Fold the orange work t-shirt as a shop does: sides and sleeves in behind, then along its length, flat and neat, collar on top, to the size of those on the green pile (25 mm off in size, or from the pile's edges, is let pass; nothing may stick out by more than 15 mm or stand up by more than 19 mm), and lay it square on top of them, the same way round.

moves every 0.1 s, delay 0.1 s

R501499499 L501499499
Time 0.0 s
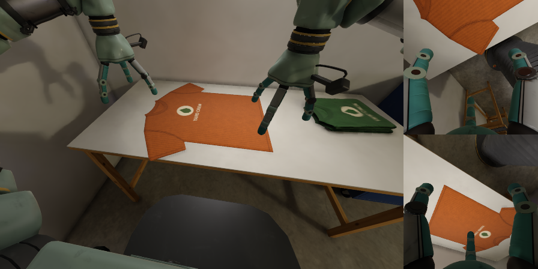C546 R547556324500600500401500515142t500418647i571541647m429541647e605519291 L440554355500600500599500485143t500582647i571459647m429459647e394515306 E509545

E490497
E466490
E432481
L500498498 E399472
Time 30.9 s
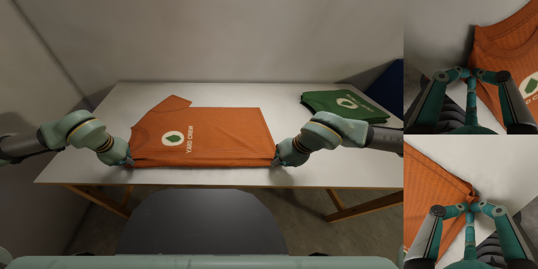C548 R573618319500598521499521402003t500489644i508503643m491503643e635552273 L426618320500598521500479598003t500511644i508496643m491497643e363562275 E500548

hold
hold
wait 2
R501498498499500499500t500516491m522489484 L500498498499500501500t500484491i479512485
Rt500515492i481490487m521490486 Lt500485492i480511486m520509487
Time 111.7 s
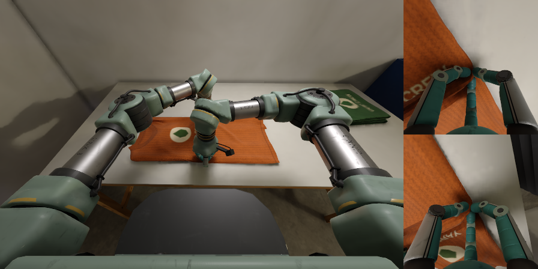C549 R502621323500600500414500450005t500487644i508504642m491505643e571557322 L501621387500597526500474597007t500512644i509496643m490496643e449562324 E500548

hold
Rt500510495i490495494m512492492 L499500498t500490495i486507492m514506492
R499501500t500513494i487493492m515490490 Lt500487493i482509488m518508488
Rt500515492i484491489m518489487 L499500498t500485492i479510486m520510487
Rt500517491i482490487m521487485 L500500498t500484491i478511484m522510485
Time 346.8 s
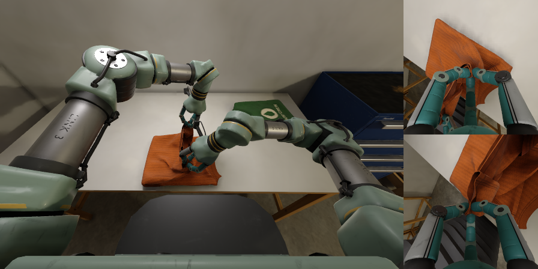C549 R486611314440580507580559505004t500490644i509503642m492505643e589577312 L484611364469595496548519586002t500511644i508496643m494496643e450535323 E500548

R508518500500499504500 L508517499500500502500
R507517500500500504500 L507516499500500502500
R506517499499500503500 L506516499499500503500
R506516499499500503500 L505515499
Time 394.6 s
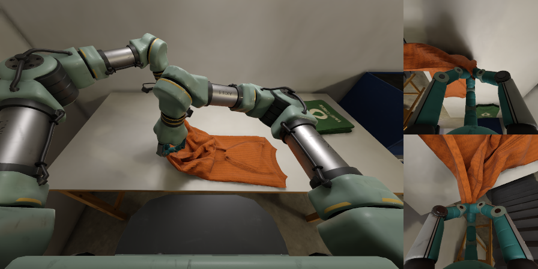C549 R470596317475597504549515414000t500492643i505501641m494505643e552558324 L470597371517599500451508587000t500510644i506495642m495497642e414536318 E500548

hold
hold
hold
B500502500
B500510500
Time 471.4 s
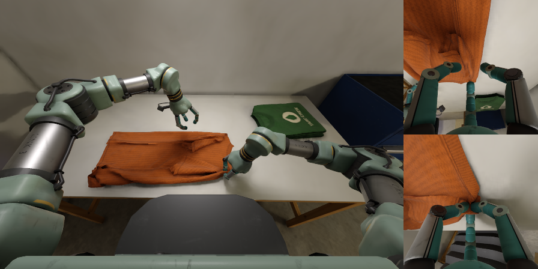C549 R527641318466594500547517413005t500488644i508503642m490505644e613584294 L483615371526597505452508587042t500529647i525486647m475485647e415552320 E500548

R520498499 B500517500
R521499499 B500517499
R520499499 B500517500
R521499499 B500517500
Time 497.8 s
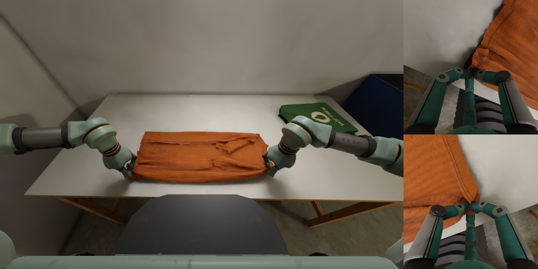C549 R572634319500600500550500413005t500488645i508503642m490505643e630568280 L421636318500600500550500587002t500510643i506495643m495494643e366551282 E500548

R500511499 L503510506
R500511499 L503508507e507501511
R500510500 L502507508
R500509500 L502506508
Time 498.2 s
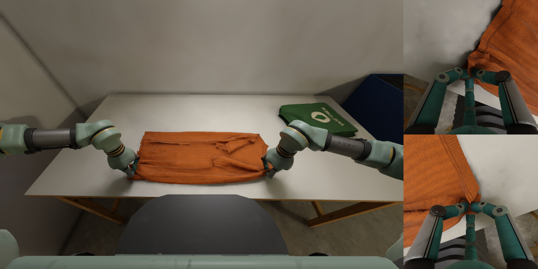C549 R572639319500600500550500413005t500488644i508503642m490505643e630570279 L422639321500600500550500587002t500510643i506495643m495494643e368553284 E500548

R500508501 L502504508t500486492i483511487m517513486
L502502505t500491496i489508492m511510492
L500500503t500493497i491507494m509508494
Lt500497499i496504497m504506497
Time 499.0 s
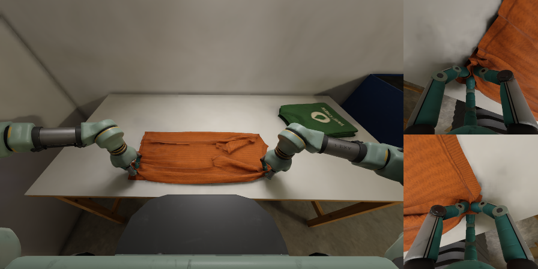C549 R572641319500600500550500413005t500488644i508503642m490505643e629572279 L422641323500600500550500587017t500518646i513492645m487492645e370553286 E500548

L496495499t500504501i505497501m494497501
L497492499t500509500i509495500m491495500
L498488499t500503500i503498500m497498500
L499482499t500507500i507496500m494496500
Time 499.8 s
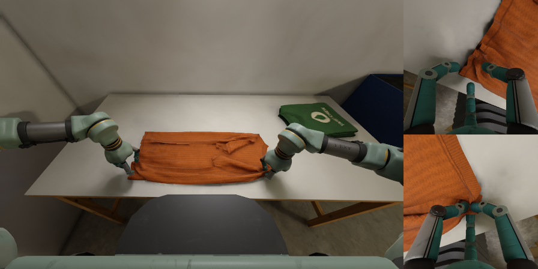C549 R572641319500600500550500413005t500488644i508503642m490505643e629572279 L421633323500600500550500587051t500533647i528484646m472484647e368550284 E500548

L516479499
L512486500
L507493499
hold
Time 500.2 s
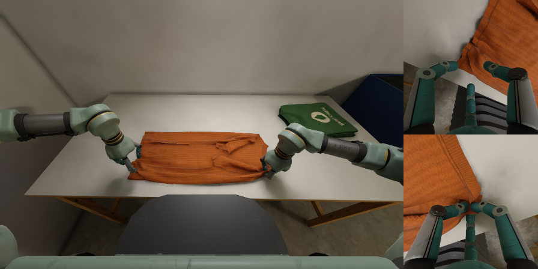C549 R572641319500600500550500413005t500488644i508503642m490505643e629572279 L425627324500600500550500587055t500536647i531482646m469483647e369546286 E500548

hold
hold
L502502499t500501500i501499500m499499500
L504506498t500502500i502499500m498499500
L507510498
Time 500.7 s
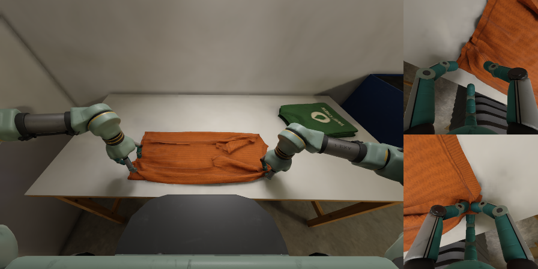C549 R572641319500600500550500413005t500488644i508503642m490505643e629572279 L426627323500600500550500587056t500536647i531482646m469482647e370546286 E500548

L508513497
L508514498
L507515498
L505516498
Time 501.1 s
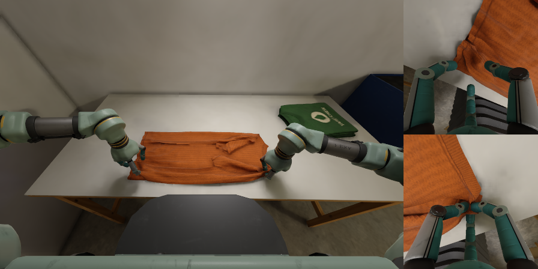C549 R572641319500600500550500413005t500488644i508503642m490505643e629572279 L429631323500600500550500587059t500538647i532481646m467481647e371549289 E500548

L504517498
L502518498
L501518499
L500517499
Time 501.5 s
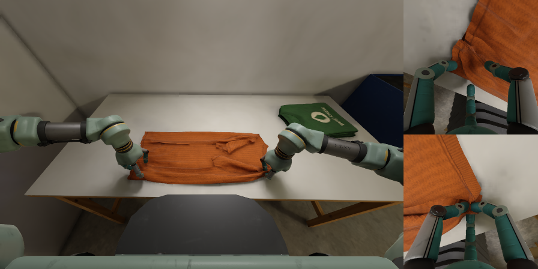C549 R572641319500600500550500413005t500488644i508503642m490505643e629572279 L430637323500600500550500587059t500538647i532481646m467481647e373552290 E500548

L500516499
L500514499
L500512499
Le504503504
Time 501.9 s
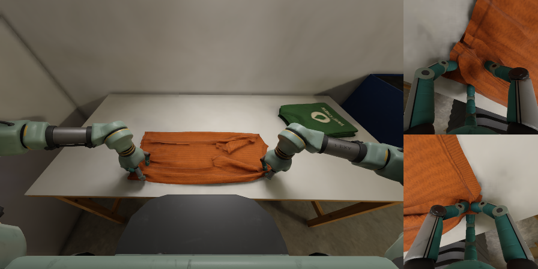C549 R572641319500600500550500413005t500488644i508503642m490505643e629572279 L430643323500600500550500587059t500537647i533481646m468482647e373555291 E500548

Lt500501500
Li500500501m499499500
L499505499
hold
Lt500502500
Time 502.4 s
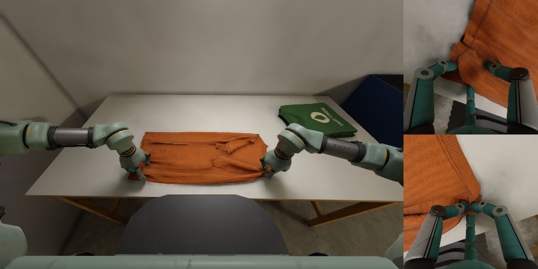C548 R572642319500600500550500413005t500488644i508503642m490505643e629572280 L430643323500600500550500587059t500537646i533481646m468481646e374556292 E500548

Lt500500501i499501501m500501501
Lt500497500i497502500m503502500
Lt500493499i492505499m508505499
Lt500491497i489507497m511507497
L499505498t500491498i490506498m510506497
Lt500495499m506503499
L500503498t500498501i499501501m502501501
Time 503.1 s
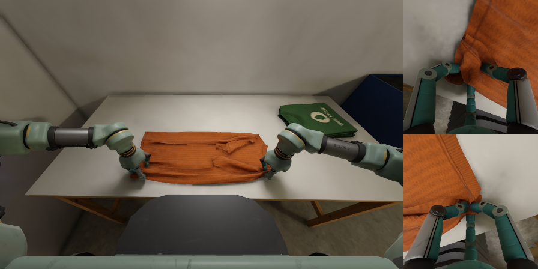C548 R572642319500600500550500413005t500488644i508503642m490505643e629572280 L430644323500600500550500587041t500529644i524486644m476486644e374556292 E500548

Li501499502m499499502
Lt500500501i502499502
hold
L500504498t500500501
L501504498
Lt500499501i500500501m500501501
L501504497t500495499i495503499m505503499
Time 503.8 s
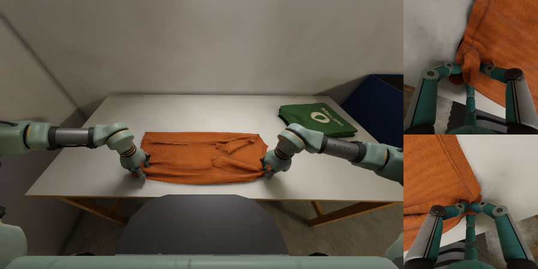C548 R572642319500600500550500413005t500488644i508503642m490505643e629572280 L430644324500600501549499587038t500527645i523486644m477486645e374556292 E500548

L501504497t500493498i492505498m508505497
Lt500490497i489507496m511507495
Lt500491497i489506496m511507495
L500502498t500494499i492504498m508504498
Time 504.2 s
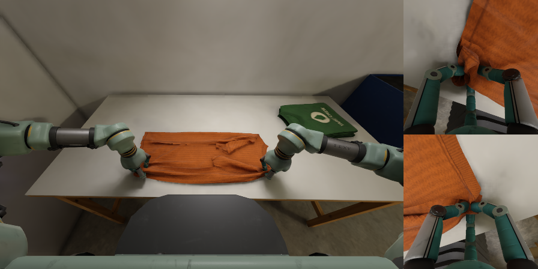C548 R572642319500600500550500413005t500488644i508503642m490505643e629572280 L431644323500600500550500587021t500520643i515491642m484491642e374556292 E500548

L500502498t500497500i497501500m504502500
Lt500498501i499500501
L500502498t500499501i501500501m501500500
L501502498i500500501m501501500
Li501500502m501500501
Lt500497500i497502500m504503499
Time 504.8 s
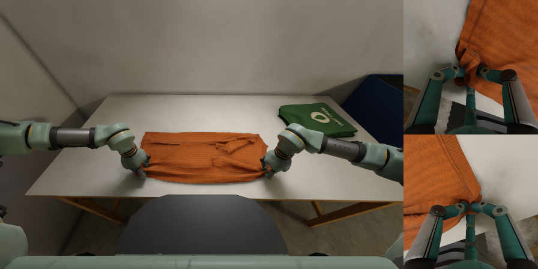C548 R572642319500600500550500413005t500488644i508503642m490505643e629572280 L431644323500600500550499587016t500517643i513493642m486492643e374556293 E500548

Lt500496499i496502498m505503498
L501503498t500492498i491505496m509506496
Lt500493498i492504497
L501502498t500490496i488506494m513508493
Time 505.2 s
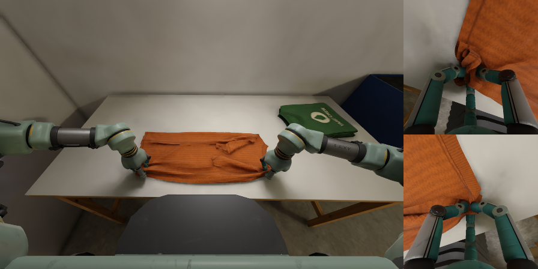C548 R572642319500600500550500413005t500488644i508503642m490505643e629572280 L431644323500600500550500587012t500515643i511494642m488492643e374556293 E500548

Li489506494
Lt500489495i487507492m515509492
L501502498m514509492
Lt500485492i482510488m519512487
Lt500485492i481510488m520512487
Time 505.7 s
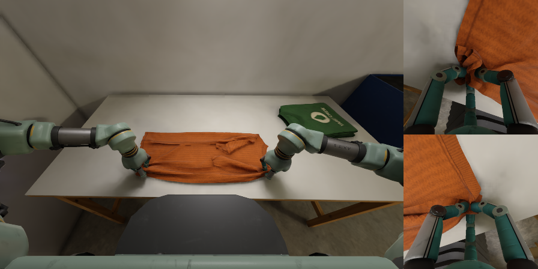C548 R572642319500600500550500413005t500488644i508503642m490505643e629572280 L432644323500600500550500587009t500513643i510495642m489493643e375556293 E500548

L501502498t500484492i480511487m521513486
Lt500484491i480511486m521513485
L501502498
Lt500484491i479511486
L501502498
hold
L501502498
Lm521513485
L501503498
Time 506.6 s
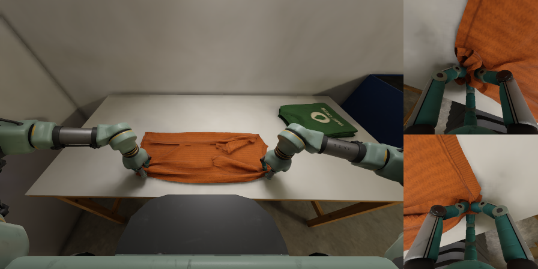C548 R572642319500600500550500413005t500488644i508503642m490505643e629572280 L433644323500600500550500587008t500512643i510495643m490493643e375556294 E500548

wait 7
L500502498
R500496499 L500498498
R500492500 L499494498
R500488500 L499489498
R499485500 L498484498t500483491
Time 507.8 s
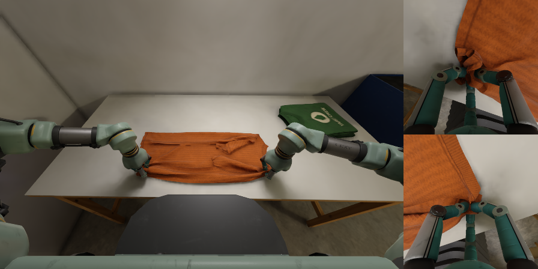C549 R572641319500600500550500414005t500488644i508503642m490505643e629571279 L433643323500600500550500587008t500512643i510495643m490494643e375556293 E500548

R500484500 L497481498
R500482500 L497480498m522513484
R500482501 L496479498t500483490i479512485
R500482501 L496479498
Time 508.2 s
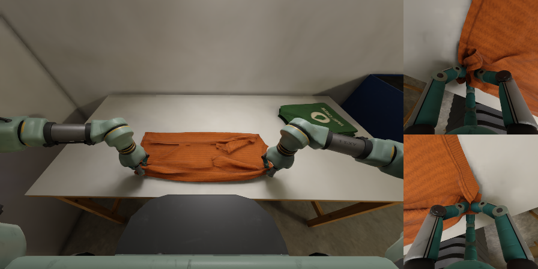C549 R572636319500600500550500413005t500488645i508503642m490505643e629569280 L432638322500600500550500587007t500511644i510495643m490494644e374553292 E500548

R500482502 L495479498i478512485
R500482501 L495479497
R500482502 L495480496
R500484501 L495481496
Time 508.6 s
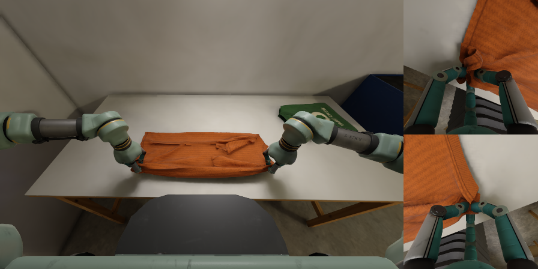C549 R572630320500600500550500413005t500488645i508503642m490505643e630566280 L430631322500600500550500587007t500511644i510495643m490494644e372550290 E500548

R500486502 L495483496
R500487502 L496486496
R500491501 L497490497
hold
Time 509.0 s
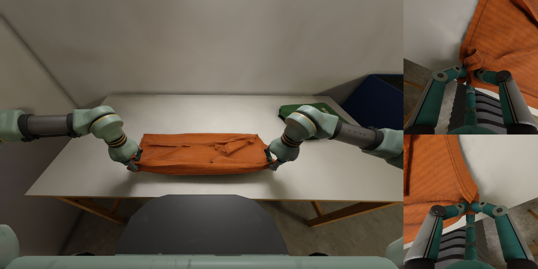C549 R572626321500600500550500414005t500488645i508503642m490505643e630564281 L429626321500600500550500587007t500511644i510495643m490494644e371547287 E500548

L499497499
hold
hold
hold
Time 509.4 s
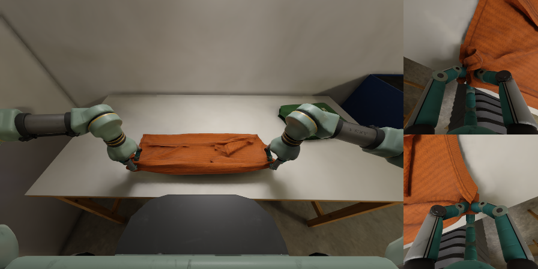C549 R572625321500600500550500413005t500488645i508503642m490505643e630564281 L429625321500600500550500587007t500511644i510495643m490494644e370546287 E500548

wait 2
R500493501 L500493500
R500487504501500500500 L500487501501500500500
R500480505502500500500 L499480503502500500500
R500477505 L499477504e500486498
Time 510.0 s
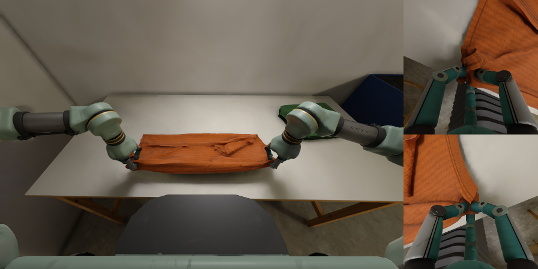C549 R572623322500600501550501413005t500488645i508503642m490505643e630563281 L429623321500600500550500587007t500511644i510495643m490494644e370546287 E500548

R500474505502500500500 L499475505502500500500
R500473506503500500500 L499473506502500500500
R500471507 L499471507503500500500
R500469508503500499500 L499469508503500500500
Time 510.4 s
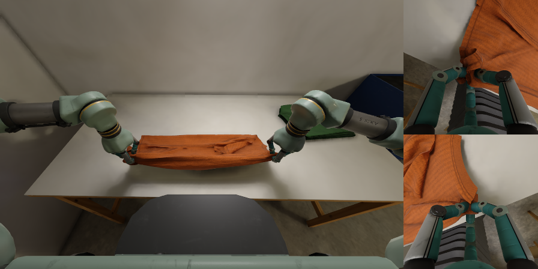C549 R572615324500600503550503414005t500488645i508503642m490505643e629559282 L428615323500600503550498587007t500511644i510495643m490494644e370541286 E500548

R500468509503500499500 L499468508503500500500
R500467510504500500500 L499467510504500500500
R500466511504500500500 L499466511504500500500
R500465512504500500500 L500465511504500500500
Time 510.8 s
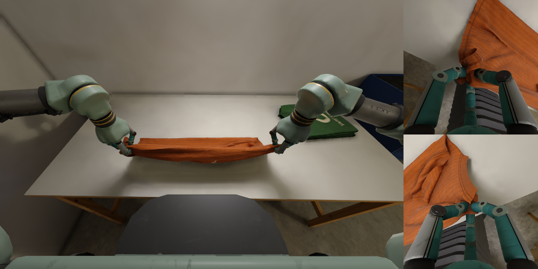C549 R572605328500600507550506414005t500488645i508503642m490505643e629555283 L428605327500600507550494587007t500512644i510495643m490494644e370536284 E500548

R500465513505500500500t500519489 L500464512504500500500
R500465513505500500500 L499464513505500500500
R500464514505500500500 L499465514505500500500
R500464514505500500500 L499465515505500500500
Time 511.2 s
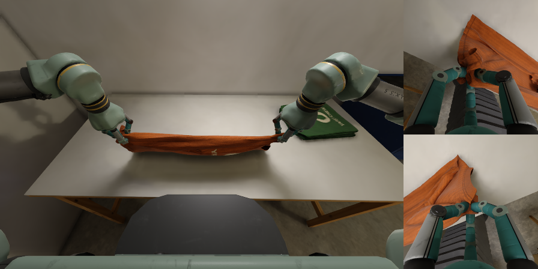C549 R572594333500599512550510414005t500488645i508503642m490505643e628549285 L428593331500599511550490586007t500512644i510495643m490494644e371531284 E500548

R500464516506500500500 L499465516506500500500
R500465516506500500500 L499465517506500501500
R500465517506500500500 L499465517506500501500e507482501
R500466518506500500500 L499466518506500500500e508482501
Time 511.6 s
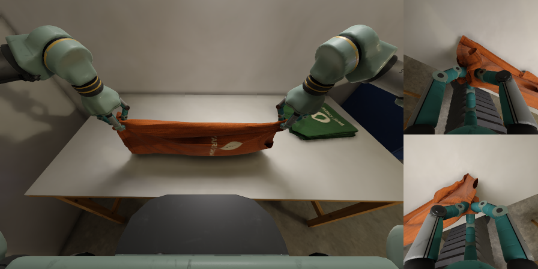C549 R572582338500598518550516415005t500488645i508503643m490505643e626543287 L428582337500598517550485585007t500512644i510495643m490494644e372526283 E500548

R500467519507500500500 L499466518507500500500
R500468519507500500500 L499467518507500500500
R500468519507500500500 L499468518507500500500
R500469518507500500500 L499470519507500500500
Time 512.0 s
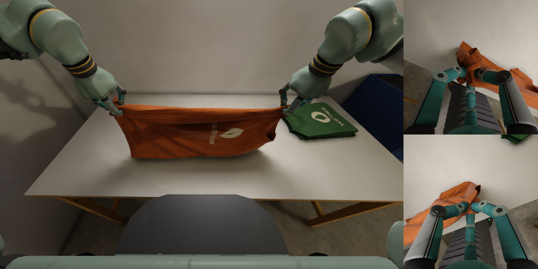C549 R572572345500597525550522416005t500488645i508503643m490505643e624538288 L428571344500597525550479584007t500512644i510495643m490494644e374521283 E500548

R500471518507500500500 L499471519506500500500
R500473518507500500500 L499473518506500500500
R500474518506500500500 L499474518506500500500
R500476517506500500500 L499476517507500500500
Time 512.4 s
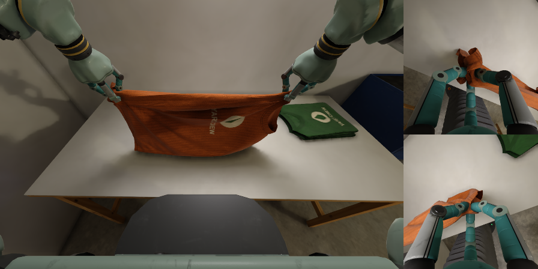C549 R571562352500595532550528418005t500488645i508503643m490505643e622533290 L427563351500595531550473582007t500512644i510495643m490494644e377517284 E500548

R500477516506500499500 L499477516506500500500
R500479515506500499500 L499479515506500500500
R500481514505500500500 L499481513505500500500
R500484512505500500500 L499484512505500500500
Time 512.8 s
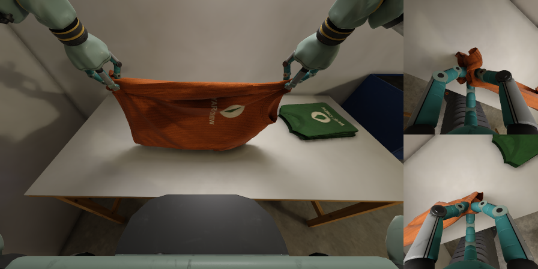C549 R571555357500592538551533420005t500488645i508503643m490505643e619530292 L427555356500593537550468580007t500512644i510495643m490494644e379514284 E500548

R500489508 L499489507
hold
L500496500
hold
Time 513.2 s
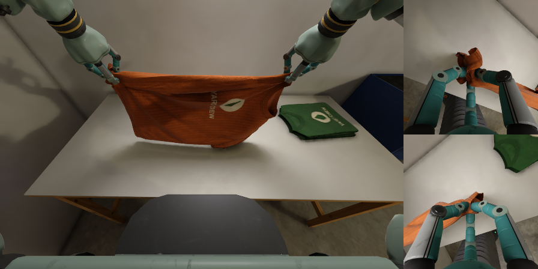C549 R571552361500591541551535421005t500488645i508503643m490505643e618528292 L427552359500592540550465579007t500512644i510495643m490494644e380513285 E500548

L500498499
hold
R501497498 L499498499
R501494498e499495501 L499494499e502494502
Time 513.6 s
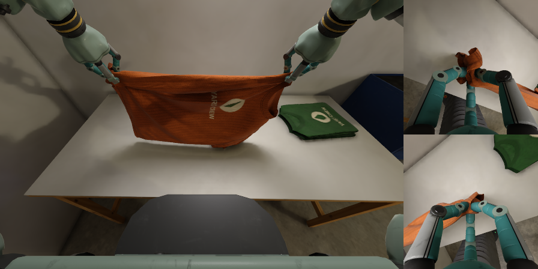C549 R571552361500591541551535421005t500488645i508503643m490505643e618528292 L427552359500591540550465579007t500512644i510495643m490494644e380513285 E500548

R500487498e499488502 L500487498e502488502
R500479498e498480502 L500478498e502479502
R500471498e498474502 L500471498e502474502
R500466498e497470502 L500466498e503471502
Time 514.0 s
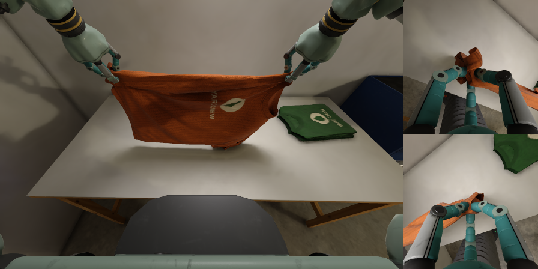C549 R571552360500591541551535421005t500488645i508503643m490505643e618529292 L427552359500591540550465579007t500512644i510495643m490494644e380514285 E500548

R500467499e497471502 L500468498e503472503
R500470499e497472502 L500470499e502473503
R500472499e498474502 L499472499e502474503
R500473499e499475502 L499473499e502474503
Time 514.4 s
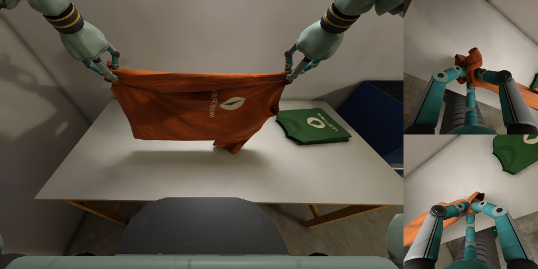C549 R571550360500591541551535421005t500488645i508503643m490505643e617528292 L427550359500591540550465579007t500512644i510495643m490494644e380513285 E500548

R501473499e499475502 L500473498e501474503
R501471498e499473502 L500471498e502473503
R501471498e499473502 L500471498e502473503
R500472498e499474502 L500472498e502473503
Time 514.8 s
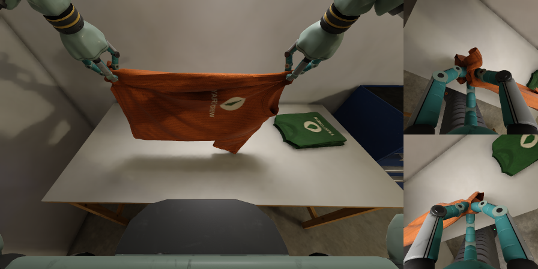C549 R572550360500591541551535421005t500488645i508503643m490505643e617528292 L427550359500592540550465579007t500512644i510495643m490494644e380513284 E500548

R500472498e498474502 L500472499e502473503
R500473499e498475502 L500474499e502474503
R500474499e499475502 L499475499e501476503
R500477499e499477502 L499477498e500477503
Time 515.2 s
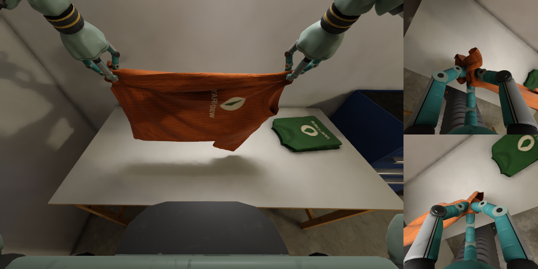C549 R571550360500591541551535421005t500488645i508503643m490505643e617528292 L427551359500591540550465579007t500512644i510495643m490494644e380513284 E500548

R500482498e500481502 L499482498e500481503
L500488498
hold
hold
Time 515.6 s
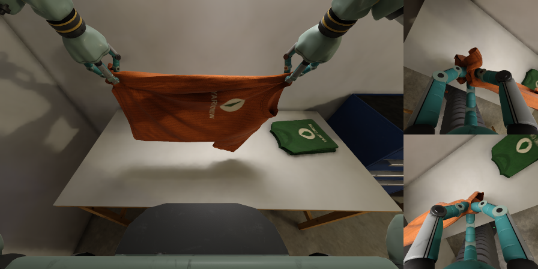C549 R571552360500591541551535421005t500488645i508503643m490505643e618528292 L427552359500591540550465579007t500512644i510495643m490494644e380513285 E500548

hold
R500497499
hold
hold
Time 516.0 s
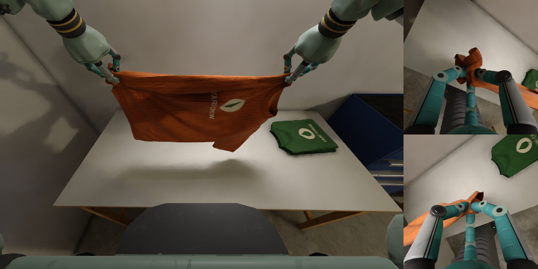C549 R571552360500591541551535421005t500488645i508503643m490505643e618528292 L427552359500592540550465579007t500512644i510495643m490494644e380513284 E500548

hold
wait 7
R500498505501500500500 L499499505501500500500
R500498512502500500500 L499499512502500500500
R500499519503500500500 L499499519504500500500
